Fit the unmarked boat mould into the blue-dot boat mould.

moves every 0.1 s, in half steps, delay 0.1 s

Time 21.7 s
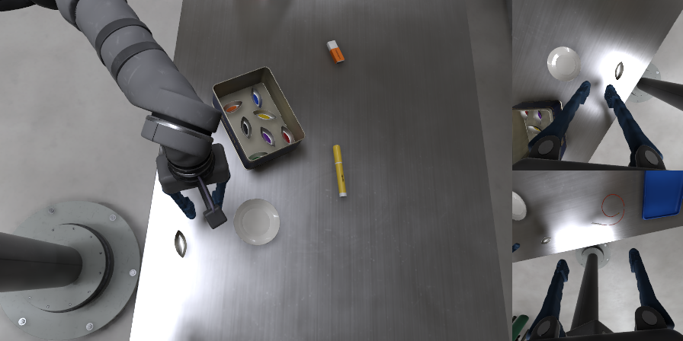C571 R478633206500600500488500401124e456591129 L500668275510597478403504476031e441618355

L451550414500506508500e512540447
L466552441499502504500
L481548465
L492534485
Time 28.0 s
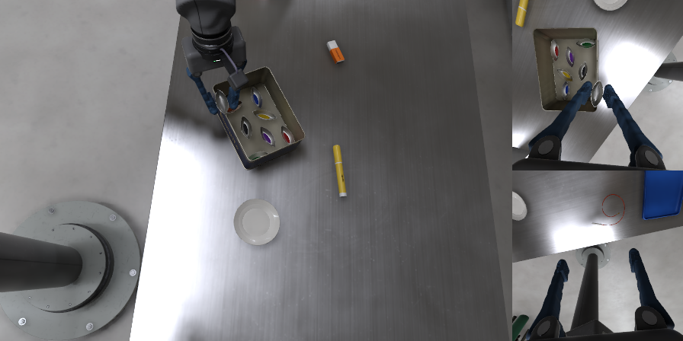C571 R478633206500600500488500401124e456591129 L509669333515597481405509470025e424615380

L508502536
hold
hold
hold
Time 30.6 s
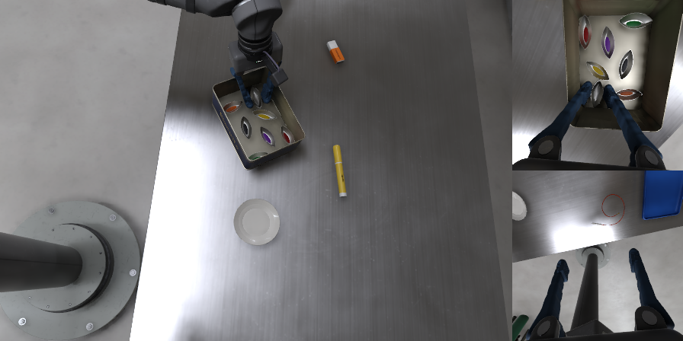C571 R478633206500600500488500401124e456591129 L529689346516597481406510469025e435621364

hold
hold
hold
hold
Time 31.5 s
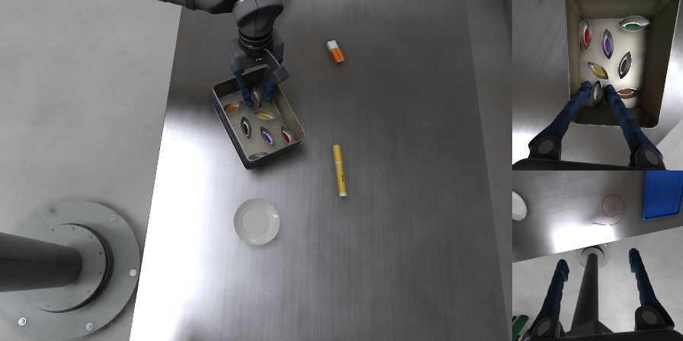C571 R478633206500600500488500401124e456591129 L529686346517597481406510469029e435620364

L499396502
L500382500
L500378500
L501388498
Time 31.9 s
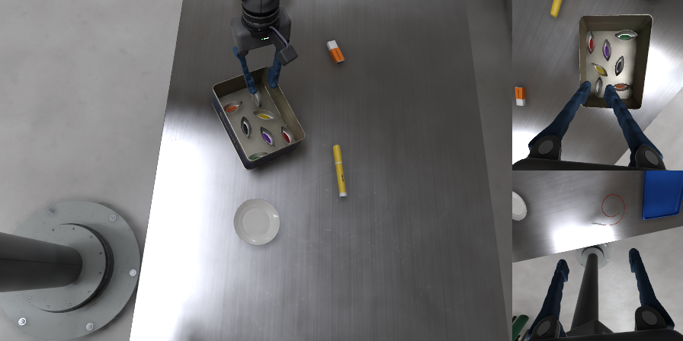C571 R478633206500600500488500401124e456591129 L530669346517597482406511469029e435611367

L500410500
L500434500
L500462500
hold
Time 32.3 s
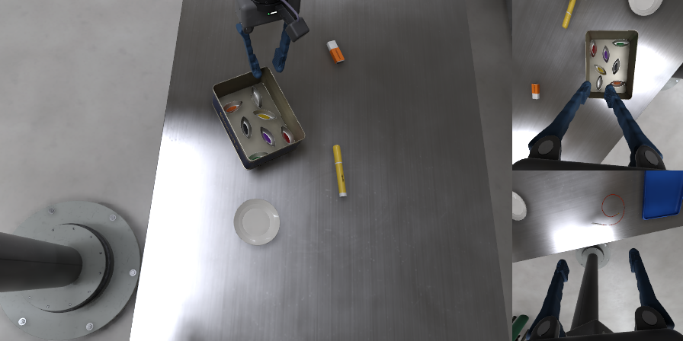C571 R478633206500600500488500401124e456591129 L530655346517597482406510469029e436602367

hold
L500498500
hold
hold
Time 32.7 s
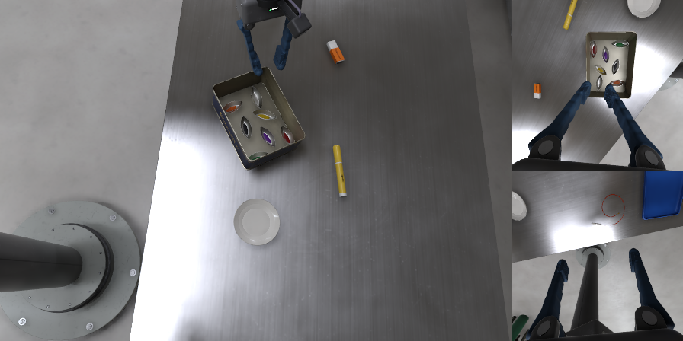C571 R478633206500600500488500401124e456591129 L530653346516597481406510469029e436601367

hold
hold
hold
hold
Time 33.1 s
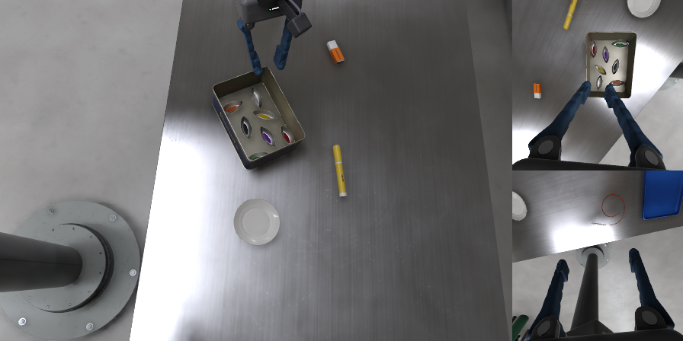C571 R478633206500600500488500401124e456591129 L530653346516597481406510469029e436601367

done
